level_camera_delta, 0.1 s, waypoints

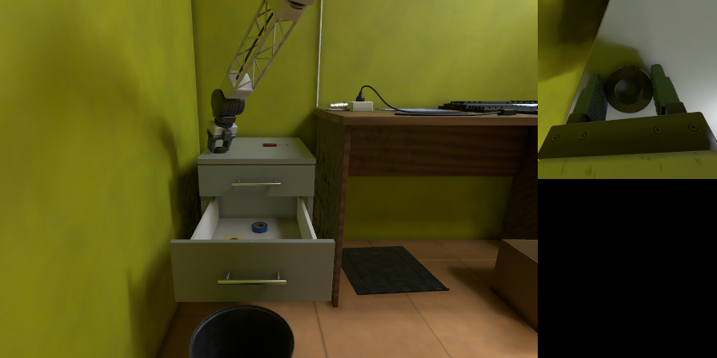R -195 189 1149, -27 90 35, 80 0 61, 54. Camera 498, 0 27 96, 100 0 0

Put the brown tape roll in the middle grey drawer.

R500492500499501500490
